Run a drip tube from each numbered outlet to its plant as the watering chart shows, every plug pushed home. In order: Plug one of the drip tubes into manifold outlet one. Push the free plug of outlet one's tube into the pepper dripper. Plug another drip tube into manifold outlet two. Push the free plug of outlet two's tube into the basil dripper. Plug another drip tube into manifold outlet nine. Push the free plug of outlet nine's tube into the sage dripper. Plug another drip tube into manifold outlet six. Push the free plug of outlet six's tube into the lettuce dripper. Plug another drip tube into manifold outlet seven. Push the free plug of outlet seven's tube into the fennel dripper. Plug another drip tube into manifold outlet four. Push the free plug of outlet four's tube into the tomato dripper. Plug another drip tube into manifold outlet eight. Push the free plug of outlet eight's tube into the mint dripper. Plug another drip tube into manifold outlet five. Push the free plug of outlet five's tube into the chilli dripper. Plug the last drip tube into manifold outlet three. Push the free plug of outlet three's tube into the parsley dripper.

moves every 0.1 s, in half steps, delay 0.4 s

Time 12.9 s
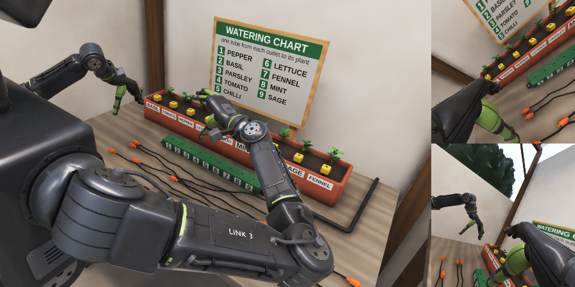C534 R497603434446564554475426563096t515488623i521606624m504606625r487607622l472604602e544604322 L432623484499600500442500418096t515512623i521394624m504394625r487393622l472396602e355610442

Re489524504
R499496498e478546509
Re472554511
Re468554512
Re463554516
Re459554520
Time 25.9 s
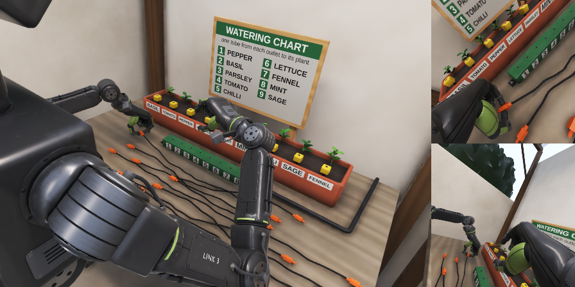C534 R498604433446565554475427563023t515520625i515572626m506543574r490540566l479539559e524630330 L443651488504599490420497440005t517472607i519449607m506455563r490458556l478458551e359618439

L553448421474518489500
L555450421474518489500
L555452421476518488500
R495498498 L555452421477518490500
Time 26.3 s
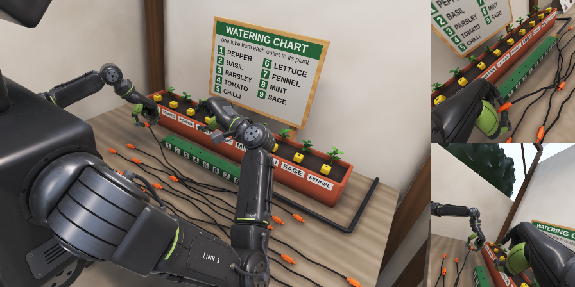C534 R498604433446565554475427563023t515520625i515572626m506543574r490540566l479539559e524630330 L453637474509595472412494452005t517472607i519449607m506455563r490458556l478458551e365616442

R483500494 L554450423477518490500
R470502490 L554452423476518488500
R457506489 L549456427479516489500
R448508488 L542462436481514490500
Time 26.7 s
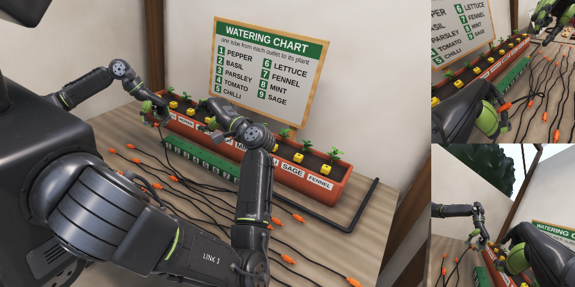C534 R498604433446565554475427563023t515520625i515572626m506543574r490540566l479539559e524630330 L465627456512587453406494466005t517472607i519449607m506455563r490458556l478458551e375617443

R453508490 L528474457486510492500
R464506495 L517484476492506497500
R478502498 L506492489
R490500497
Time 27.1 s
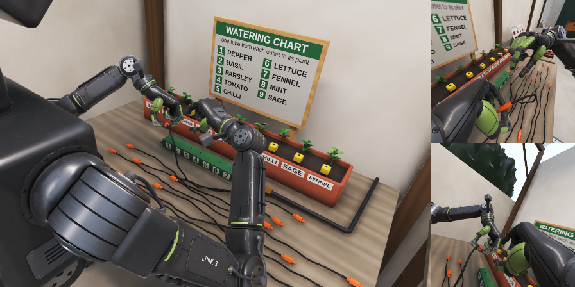C534 R489606431446565554475427563023t515520625i515572626m506543574r490540566l479539559e522632328 L476617440512578438402497478005t517472607i519449607m506455563r490458556l478458551e386618443

hold
R497498499
hold
R499498498
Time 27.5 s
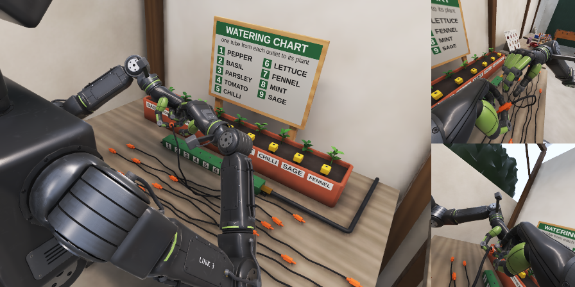C534 R484607431446565554475427563023t515520625i515572626m506543574r490540566l479539559e520634328 L478615437511575435402498481005t517472607i519449607m506455563r490458556l478458551e389618442

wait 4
R487504501501500497500t500507500i500494500 Lt500497497i501506497r500499500
R476512505503500497500 Lt500498497i501505497
R473516508506500498500i500494500 Lt500499498i501505498
R476516509506500498500t500503499i500496499 Li501504498
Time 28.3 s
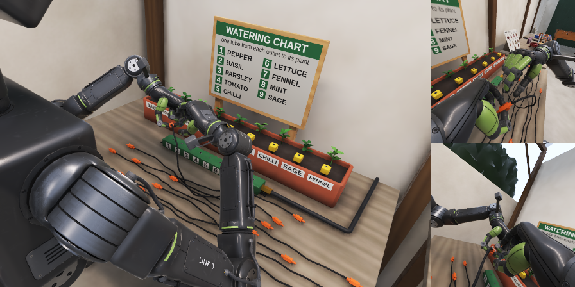C534 R484607431446565554475427563023t515520625i515572626m506543574r490540566l479539559e520634328 L478615437511575435402498481005t517472607i519449607m506455563r490458556l478458551e388618442

R482512509506500498500t500507498i500492498m500500498r500500498l500500498 Lt500500499
R490508508506500498500t500502499i500497499m500501500r500500499l500500501
Rt500505499i500495499m500500498r500500498l500500499
Rt500503499i500497499m500500497r500500497l500500497 Lt501497500i501505498m500500501l500500501
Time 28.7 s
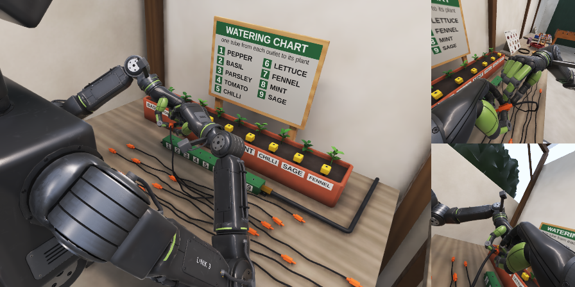C534 R479611433447564556473425561013t515527625i515566626m506543574r490540566l479539559e517636329 L478615437511575435402498481005t516472606i519449607m506455562r490457556l478458551e388618442

Rl501500497
Rt499497501i499504501m500500502r500500502l500500502 Ll500501501
Rt499495502i499506502m500500502r500500502l500500502 Lr500500501
Ri499506502m500500502
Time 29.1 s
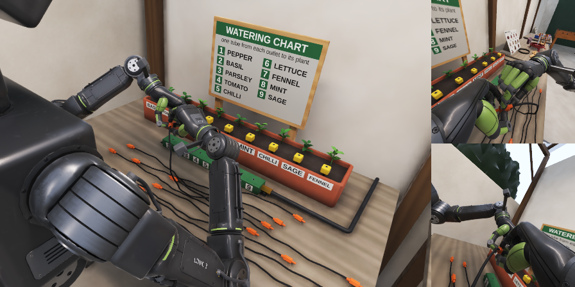C534 R478612434448563557472424559005t516532623i516561624m506544572r490540564l479539558e516637329 L478615437511575435402498481005t516473606i520450607m506455563r490457556l478458551e388618442

Rt500498501i500502501m500500502r500500501l500500501 Ll501500500
hold
R499498498t500501500m500500501
Rt500507500i500493500
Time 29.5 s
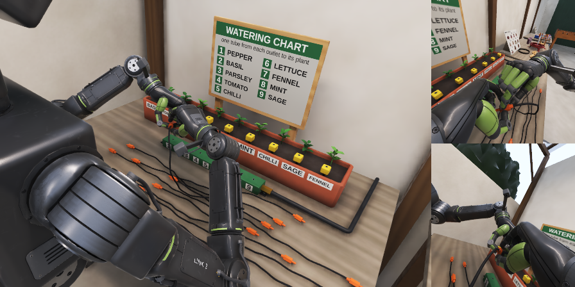C534 R478612434448563557472424559012t515528625i515565626m506544573r490540565l479539559e516637329 L478615437511575435402498481004t517472607i521449608m506455563r490457557l478459552e388618442

hold
Rt500506500i500493500
Rt500501499i501492499
Rt501505498i501495498
Rt501513496i502488496m500500498r500501498l500500499
Rt502521493i503483492m500500497r500500497l501500497
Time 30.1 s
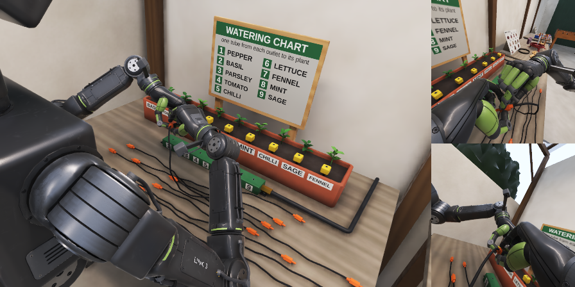C534 R478612434448563557472424559004t515533625i515560626m506544574r490540566l479539559e516637329 L478615437511575435402498481004t517472607i521449608m506455563r490457557l479459552e388618442

Rt503522492i504480492m500500497
Rm500500497r500500497
Rm500500497r500500497l501500498
Rm500500497l500500498
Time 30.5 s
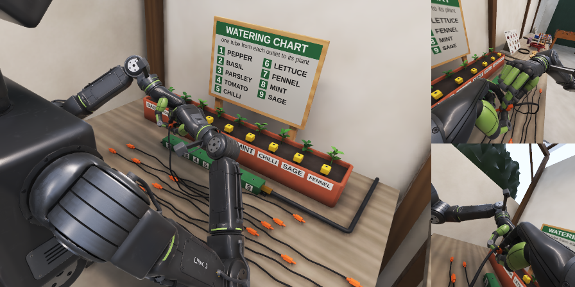C534 R478612434448563557472424559002t515534624i516558626m506544573r490540565l479539559e516637329 L478615437511575435402498481005t517472607i521449608m506455563r490457557l479459552e388618442

Rm500500497r500500497l500500498
Rt504520493i496481491m500500497l500500498
Rm500500497r499500497l500501498
Rt505521493m500500497r499501498l500501498
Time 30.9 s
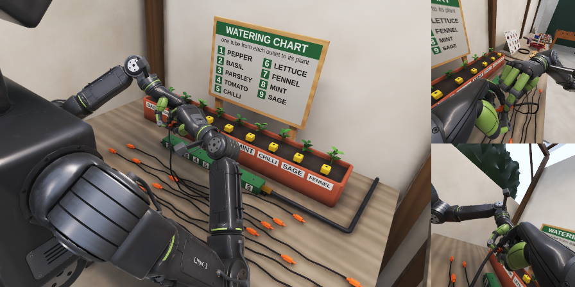C534 R478612434448563557472424559000t515535624i523556626m507544569r491540561l479539556e516637329 L478615437511575435402498481005t517472608i521450608m506455563r490457557l479459552e388618442

Rt507520493i492482491m500500497l500501498 L499498498
hold
Rt507515495i492486493m500501499r500501499 Lt502497497m500500501
Rt503505499i499492497m500500501r501500500 Lt502496497i500507495
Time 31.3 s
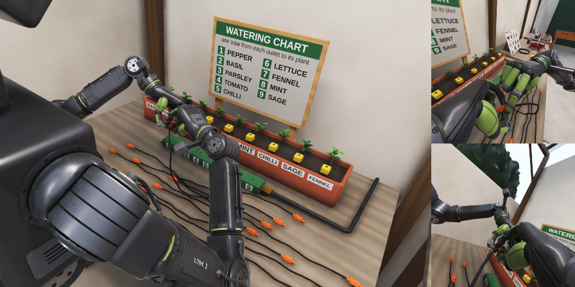C534 R478612434448563557473424559000t514535624i528553625m507544566r490540558l479540553e516637329 L478615437511575435402498481005t517473608i521450608m506455563r490457557l479459552e388618442

R502498499500502500500t501500500i508498499r500499500l500500501 Li500508495m500500499r499500499
Rt501498499i510500499 Lt502496498i501509494m500500499
Rt501497499i507503499 Ll500500499
Rt502486499i501518501m500500505r500500503l501499502 Lt501495497
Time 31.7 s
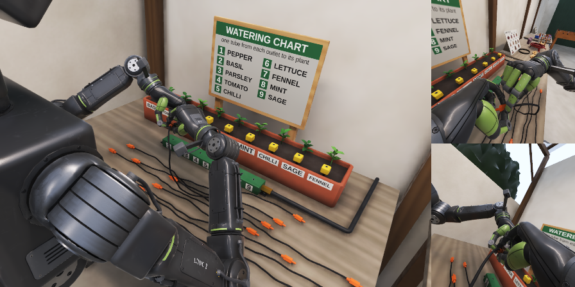C534 R478612434447563557472424559000t512534624i520555625m507544563r490541557l479540552e516637329 L478615437511575435402498481004t517471606i521449609m506455564r490457557l479459552e388618442

Rt502485500i492521501m500500506r500499504l501498503
Rt502490500i488515501m500500506r500500507l501499505
Rt500498500i490505500m500500505r500501504
Rt500502500i494499500m500500504r500501503l500500503
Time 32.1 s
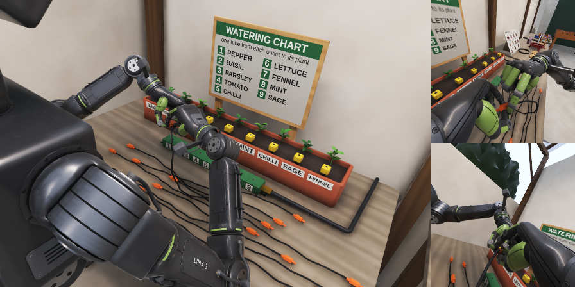C534 R478612434448563557473424559004t513531624i530556624m507544565r490540558l478540553e516637329 L478615437511575435402498481004t519471607i519449608m506455563r490457556l478459551e388618442

Ri496499500r500500502
Ri497499500r500500502l500500502
Lt499496497
R500496496
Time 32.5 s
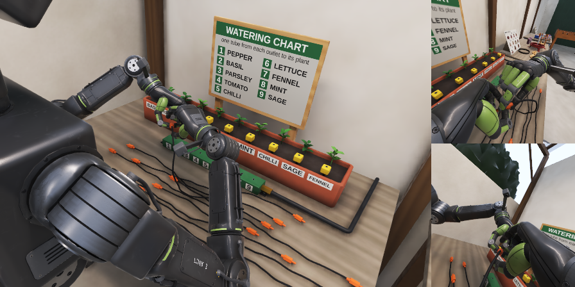C534 R478612434448563557473424559024t515519624i519574625m507543572r490540564l479539558e516637329 L478615437511575435402498481003t519470607i519448608m506455563r490457556l478459551e388618442

R502494493
R505490490496500501500
R509486486494500502500
R518482486494500502500
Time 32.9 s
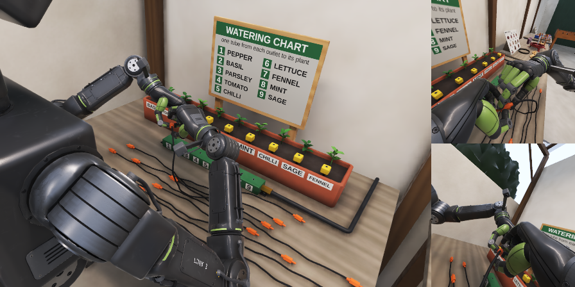C534 R478612434448563557473424559023t515521624i515573625m507544574r490540566l479539560e516637329 L478615437511575435402498481003t519470607i519448608m506455563r490457556l478459551e388618442

R522482489
R520484492496500501500
R515490494
R506494498
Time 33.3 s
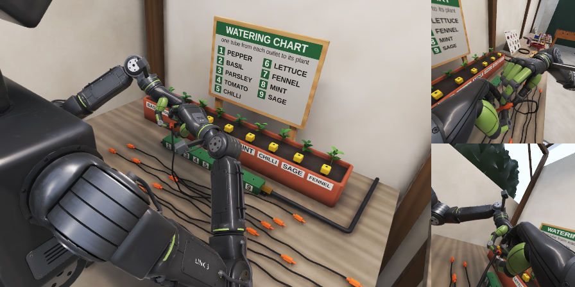C534 R480610432447564556474425561023t515521624i515573625m507544574r490540566l479539560e518635328 L478615437511575435402498481003t518470607i519448608m506455563r490457556l478459551e388618442

Lt498497497i502510493
hold
hold
R499498498
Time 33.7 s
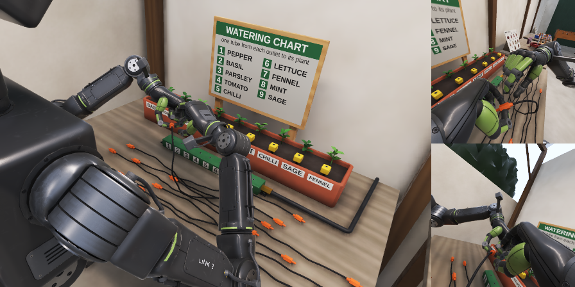C534 R484607431447565554475427563023t515521624i515573625m507544574r490540566l479539560e520634328 L478615437511575435402498481003t518470607i519448608m506455563r490457556l478459551e388618442

hold
R497500499t500504501i500495500
R490506497504504505500
R484512498511510511500t500504500i500495500
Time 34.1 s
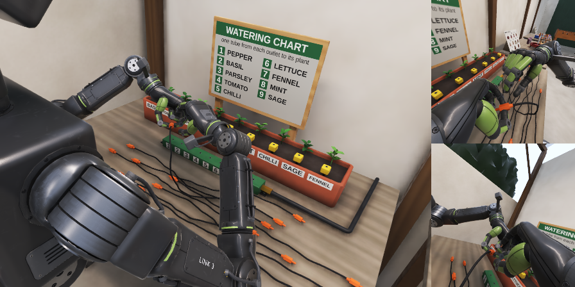C534 R484607431447565554475427563023t515521624i515573625m507544574r490540566l479539560e520634328 L478615437511575435402498481003t516470607i520448608m506455563r490457556l478459551e388618442

R478518500517516517500t500506500i500495500
R475520501521518522500t500505499i500495499l500500499
R480518504523518521500t500503500i500497500l501500500
R489512504521518520500t500504499i500495499
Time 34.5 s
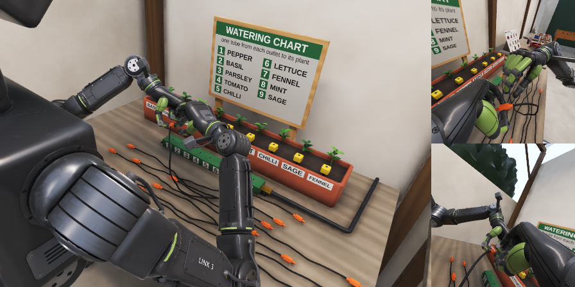C534 R483608431446562557478425562017t515524625i515569626m507544574r490540566l479539560e517637325 L478615437511575435402498481003t516470607i520448608m506455563r490457556l478459551e388618442

R495508504515514516500t500499500i500501500
R497504503510508509500t500499500
R499502503506504504500t500499500
hold
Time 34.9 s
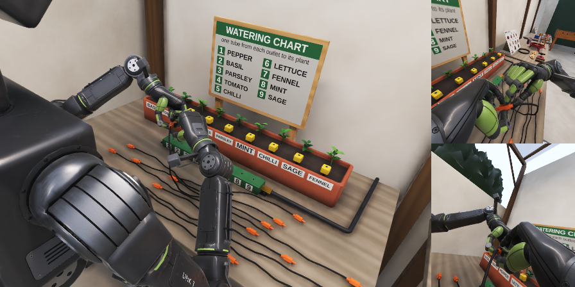C534 R478612432447544572497414551010t515529624i516564625m507544574r490540566l479539559e502646319 L478615437511575435402498481003t516470607i520448608m506455563r490457556l478459551e388618442

Ri499500500
hold
hold
Rt500504500i500496500
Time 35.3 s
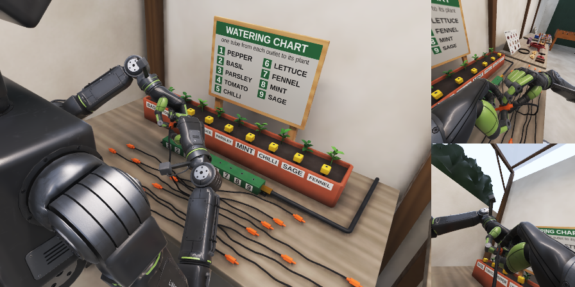C534 R478612434449536578506411545011t515529624i516565625m507544574r490540566l479539560e497648319 L478615437511575435402498481003t516470607i520448608m506455563r490457556l478459551e388618442

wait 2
Rt500503500i501496500
Rt500503500i501496500
Rt500498500 Lt501497498
Rt500503499i500497499
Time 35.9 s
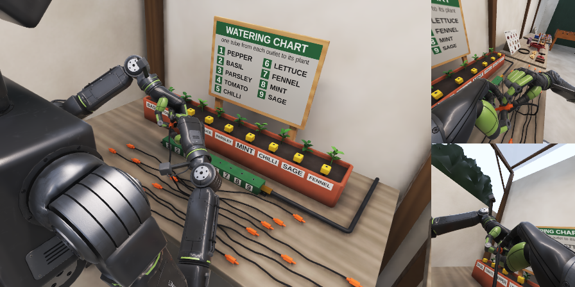C534 R478612434449536578506411545005t515532624i515561625m507544574r490540566l479539560e497648319 L478615437511575435402498481003t516470607i520448608m506455563r490457556l478459551e388618442

Rt501510497i501492497m500500498r500500498l500500498
R499498496t502517495i502486495m500500497r500500497l500500497
Rt502517494i503485494
Rt502517494i503484494m500500497r500500497l501500497
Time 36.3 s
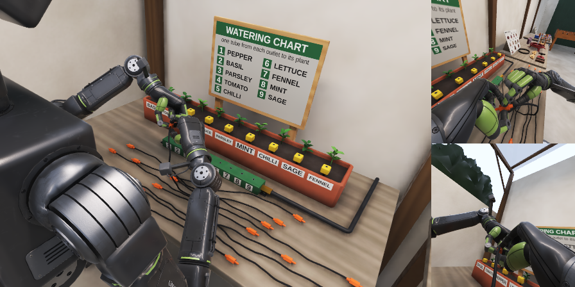C534 R478612434449536578506411545005t515532624i516559625m507544574r490540566l479539560e497648319 L478615437511575435402498481003t516471607i520449608m506455563r490457556l478459551e388618442

Rt502517494i503483493m500500497r500500497
Rm500500497l501501498
Rm500500497r500500497l500500498
hold
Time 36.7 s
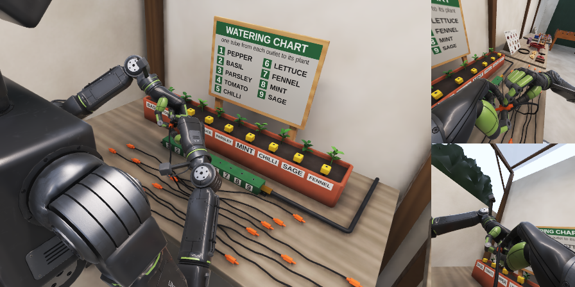C534 R478612434449536578506411545001t515535623i517558625m507544571r490540563l479539557e497648319 L478615437511575435402498481004t517471607i520449608m506455563r490457556l478459551e388618442

Rt503517494m500500497r500501497l500500498
Rt503518494i502482493m500500497l500501498
Rm500500497
Rm500501497r499501498
Rl500501499
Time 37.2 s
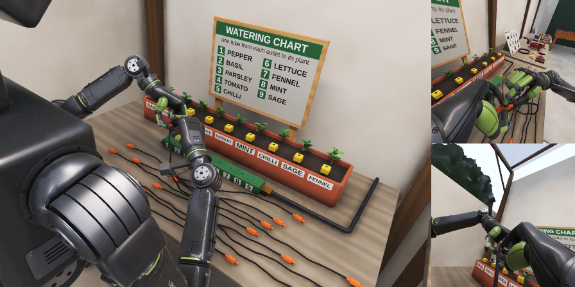C534 R478612434449536578506411545001t515535624i517558625m507544567r491540559l479539553e497648319 L478615437511575435402498481004t517471607i520449608m506455563r490457556l478459551e388618442

Lt500498498i500505497
Lt499500500i500501500
Rr500502499l500501499 Lt500502500i500498500
Lt500505501i501496500
Lt499510499i499484499m500501503r500501502l500501501
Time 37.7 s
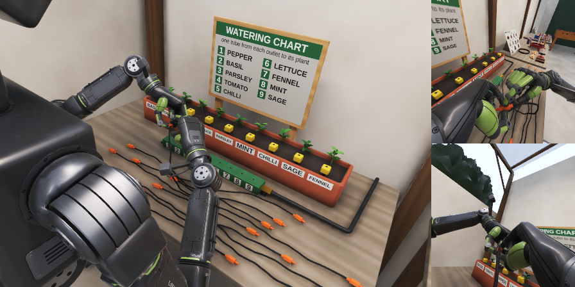C534 R478612434449536578506411545002t515535624i516558625m507545563r490541556l478541551e497648319 L478615437511575435402498481004t517471607i520449608m506455563r490457556l478459551e388618442

Lt498518503i498475499m500501506r500500504l501503503
Lt499512501i497481500r500501504l501502505
Rt502512496i502488496 Lt500502499m500500506r501503504
Rt500503499i501497499 Lt500494497i498499500m500500505r501502504
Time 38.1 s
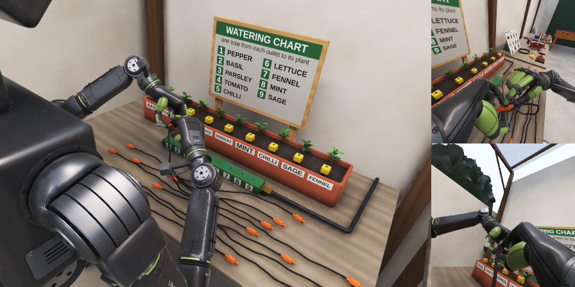C534 R478612433448536578506411545001t515535624i516558625m507545563r490543556l478542550e497648319 L478615437511575435402498481012t516476608i520443608m506455564r490457556l478459551e388618442

Rt500504499i501496499 Lt501494498m500500505r500501505l500499503
Rt499498502i499502502m499499512r500497510l501497509 Lt501497499l500500504
Rt499499502i499502502r500497511
Rt499500502i499500502r500498509 Lr500500501
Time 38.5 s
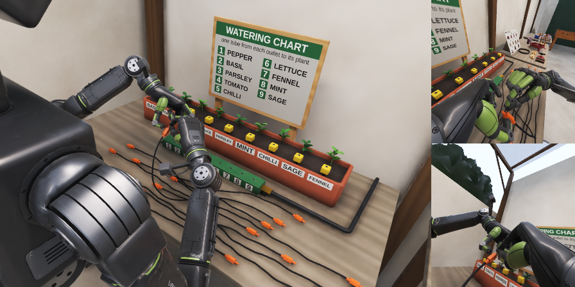C534 R478612433448536578506411545000t516541622i517552623m507545563r490543556l478542550e497648319 L478615437511575435402498481029t515485608i517424608m506456571r490460562l479461556e388618442

Rt500503500i501497500m500500503 L500500500
Rt500504499 L499502503
Rt501513496i502488496m500500498r500500498l500501498
Ri502488495m500500497r500500497l501500497
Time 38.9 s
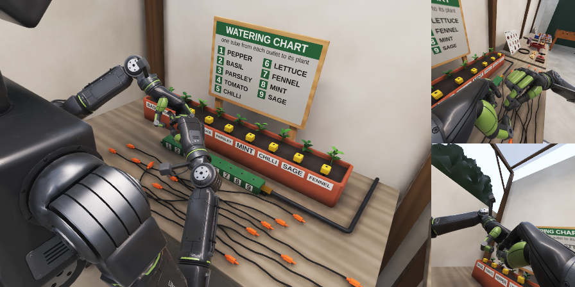C534 R478612433448536578506411545000t515539624i516554626m506544574r490540565l479539559e497648319 L478615437511575435402498481026t516482607i516424608m506456574r490460566l478461559e388618442

Rt500505499i500495499m500500497l501500497
R507494497497498497500t501502499i500498499l501500499 L494498500504502500500
R523486499493492492500t500492500i499508501m500500501r500500501l500500501 L483500507512508498500
R540478499486486486500t501482500i499518500m500500502r500500502 L474500515518514497500
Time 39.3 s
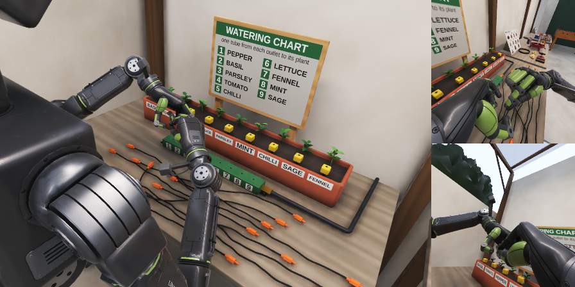C534 R478612433448536578506411545000t515542624i517552626m506544573r490540564l479539558e497648319 L478616437511575435402498481026t516482607i516424608m506456574r490460566l478461560e388618442

R554472500480482482500t500481500i498523501m500500503l500500502 L464502518525518499500
R560470500479482478500i498519500r500500502l500500502 L459504520529522497500
R558470501479482478500i499508499 L457504521531524497500
R547474499483484483500 L459508520531522497500
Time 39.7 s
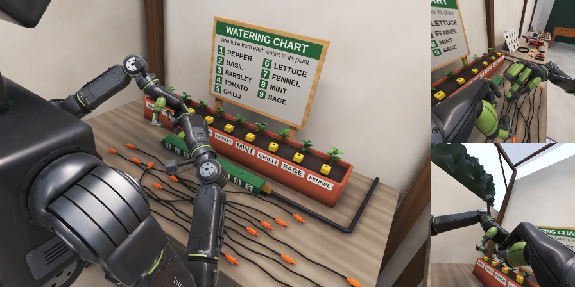C534 R483610433446543573498413550000t515535624i516557627m506544572r490540564l479539557e506644321 L475616440509580441401501486026t516482607i516424608m506456574r490460566l478461560e386617443

R532480498489490487500 L460514518531522497500
R519488499493494492500 L460522518531522497500
L462526517531522497500
L465530516531522497500
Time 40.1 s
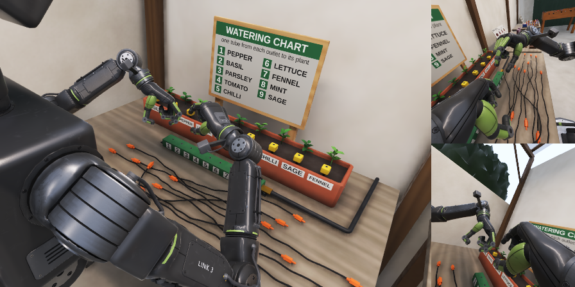C534 R495606433445561557479424561023t515521625i515573626m506544574r490540566l479539559e523632328 L466618445502591460400504504026t516482607i516424608m506456574r490460566l478461560e381614445

L465530516532522498500
L466536513527520498500
L472546511523518498500
L481558507516512498500
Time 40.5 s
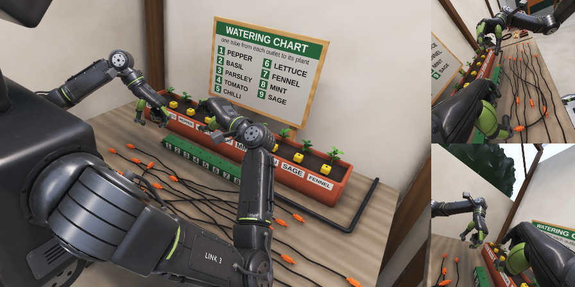C534 R498604433446565554474427563023t515520625i515573626m506544574r490540566l479539559e525629329 L457625450500598482402503521026t516482607i516424608m506456574r490460566l478461560e374614445

L491572504
L497580499502502499500
L499578498
L499564496
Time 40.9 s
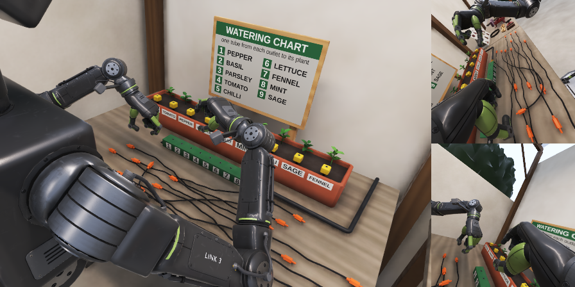C534 R498604433446565554474427563023t515520625i515573626m506544574r490540566l479539559e525629329 L452635454500600500406500534026t516482607i516424608m506456574r490460566l478461560e366616442

L499544496
L499524498
hold
hold
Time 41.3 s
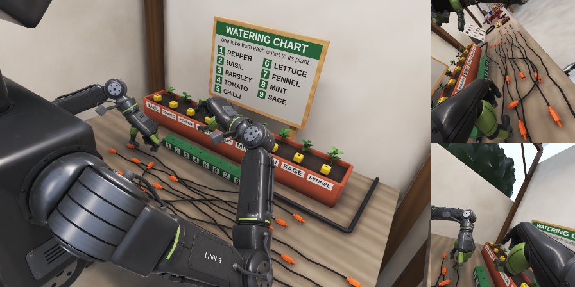C534 R498604433446565554475427563023t515520625i515573626m506544574r490540566l479539559e525629329 L451652454500600500406500535026t516482607i516424608m506456574r490460566l478461560e364622438

hold
hold
hold
hold
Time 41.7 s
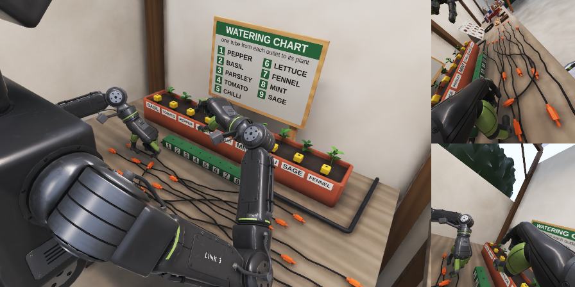C534 R498604433446565554474427563023t515520625i515573626m506544574r490540566l479539559e525629329 L451655454500600501406500535026t516482607i516424608m506456574r490460566l478461560e363623437

hold
L506508500t501495500i501505500
L515518501
L521528498501502502500i500505500
L522532496501504502500i500505500
L516530498502504499500i501505500
L507526497t499504500i501505500
L501522497i501505500
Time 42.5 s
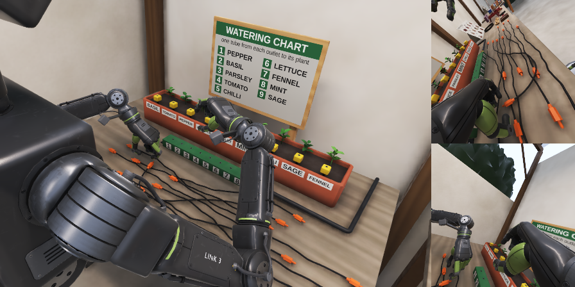C534 R498604433446565554474427563023t515520625i515573626m506544574r490540566l479539559e525629329 L453658454500600501406499535020t517478607i517429608m506456574r490460566l478461560e366624436

L499514498500502500500i500505500
Li500505500
L499502498i500505500
R499498498 Li500505500
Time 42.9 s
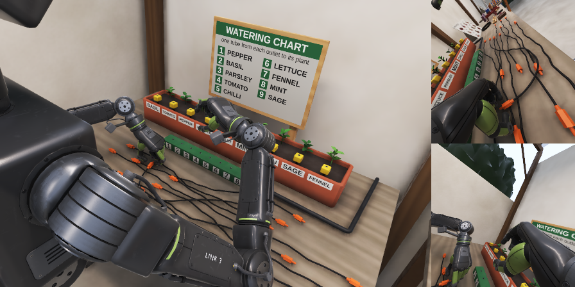C534 R498604433446565554475427563023t515520625i515573626m506544574r490540566l479539559e525629329 L456665454499600501407499537018t517478607i518434608m506456574r490460566l478461560e368626435

Li501505500
Li500505500
Li500505500
Li500505500
